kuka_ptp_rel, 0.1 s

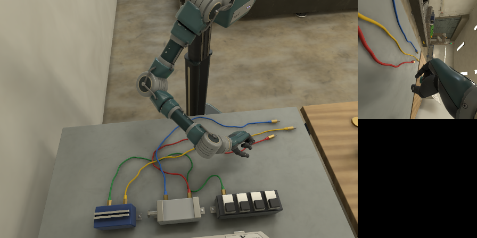R joints -11 46 7 94 -75 69 39, 444 -298 78, 69 26 -67, -32 95 4, 10, tips 15 29 124, 15 65 125, 6 43 74, -10 40 66, -21 39 60. Torso joints 843. Base. Camera 535 -727 910, -40 35 -85, 70 71 -4

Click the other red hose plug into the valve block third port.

PTP_REL {A1 3.38, A2 0.23, A3 -3.09, A4 -1.41, A5 -0.11, A6 2.99, A7 -1.56}
GRIP(9.6)
